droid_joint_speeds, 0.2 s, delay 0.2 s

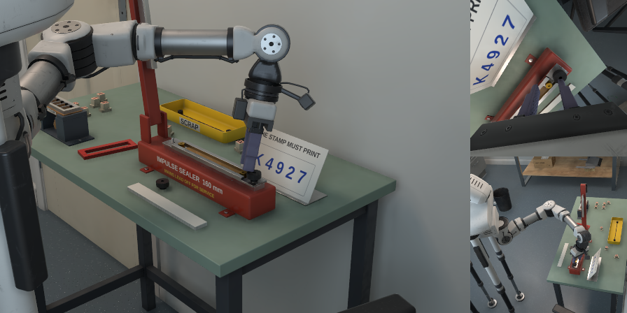R joints -20 101 89 91 68 101 -10, 678 -221 91, -24 11 -97, -87 -47 16, 37. Torso joints 526. Base. Camera -391 -657 609, 84 36 -40, 39 -92 -1

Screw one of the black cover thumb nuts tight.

[-0.02, 0.01, -0.02, 0.14, -0.03, -0.03, -0.12, 0.67, 0.000, 0.000, 0.000, 0.00]
